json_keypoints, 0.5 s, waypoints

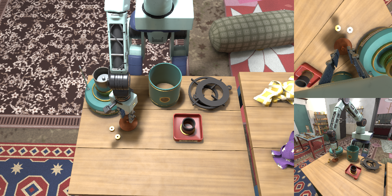R 502 -127 76, -1 0 -100, -49 -87 0, 33. Base. Camera 1042 11 1134, -51 -4 -86, -4 100 -3
{"arm": {"points": [503.1, -126.4, 195.6, 515.5, -103.2, 75.5, 489.5, -150.0, 75.7]}, "base": [0.0, 0.0, 0.000]}

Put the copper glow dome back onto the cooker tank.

{"arm": {"points": [501.7, -126.8, 164.1, 514.5, -103.9, 43.9, 488.5, -150.7, 44.2]}, "base": [0.0, -0.1, 0.000]}
